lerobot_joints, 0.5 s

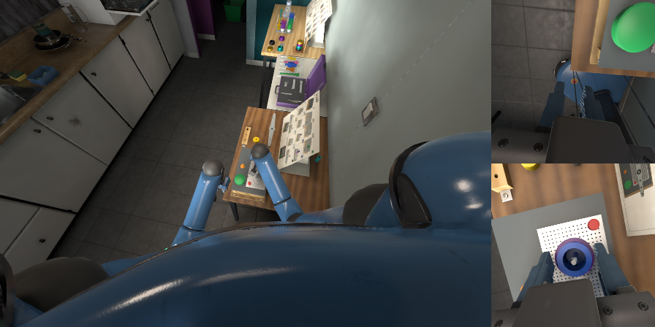R joints -10 0 99 -13 -82 37, 508 -190 108, 33 -17 -93, -46 -89 0, 57. L joints -30 0 106 0 -106 0, 384 41 127, 0 0 -100, -50 -86 0, 24. Torso joints 799. Base. Camera 93 -14 905, 45 -10 -89, -22 -98 0
{"right_j1.pos": -10.0, "right_j2.pos": 0.5, "right_j3.pos": 99.0, "right_j4.pos": -12.9, "right_j5.pos": -81.9, "right_j6.pos": 37.0, "right_grip.pos": 61, "left_j1.pos": -29.9, "left_j2.pos": -0.4, "left_j3.pos": 106.2, "left_j4.pos": -0.1, "left_j5.pos": -105.7, "left_j6.pos": -0.3, "left_grip.pos": 26, "t1.pos": 798.5, "forward.pos": 0.0, "left.pos": 0.0, "turn_left.pos": 0.0}

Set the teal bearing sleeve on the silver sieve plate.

{"right_j1.pos": -2.3, "right_j2.pos": -7.5, "right_j3.pos": 113.6, "right_j4.pos": -5.9, "right_j5.pos": -86.5, "right_j6.pos": 25.0, "right_grip.pos": 61, "left_j1.pos": -30.0, "left_j2.pos": -0.4, "left_j3.pos": 106.2, "left_j4.pos": -0.1, "left_j5.pos": -105.7, "left_j6.pos": -0.3, "left_grip.pos": 26, "t1.pos": 798.5, "forward.pos": 0.0, "left.pos": 0.0, "turn_left.pos": 0.0}
